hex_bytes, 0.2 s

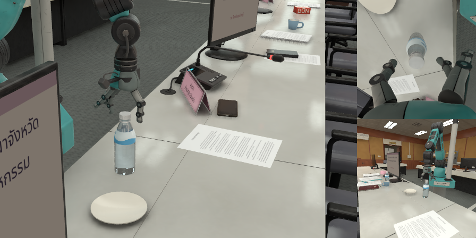R -120 474 1138, -1 100 -1, -85 0 53, 79, tips 0 -47 122, 19 84 110, 0 46 123, -19 84 110. Camera 650, 2 39 92, 100 -5 0

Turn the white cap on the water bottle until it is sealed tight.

7FF80082D8018007AB3F180080080080080C7F4800800800800800800
